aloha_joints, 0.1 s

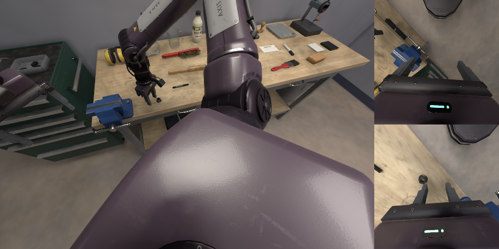R joints -43 132 18 107 -49 18 129, 453 -354 55, 0 1 -100, -14 99 1, 46. L joints 129 1 -108 76 -84 42 161, 485 -33 278, 0 0 -100, 0 100 0, 110. Torso joints 749. Camera 87 -60 562, 23 -43 -87, -88 -47 0
[2.254, 0.012, -1.893, 1.329, -1.462, 0.732, 2.815, 1.00, -0.758, 2.306, 0.310, 1.875, -0.859, 0.322, 2.253, 0.42, 0.749]

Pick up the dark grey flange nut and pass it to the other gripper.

[2.254, 0.012, -1.893, 1.328, -1.462, 0.732, 2.815, 1.00, -0.746, 2.280, 0.259, 1.846, -0.846, 0.321, 2.153, 0.42, 0.749]
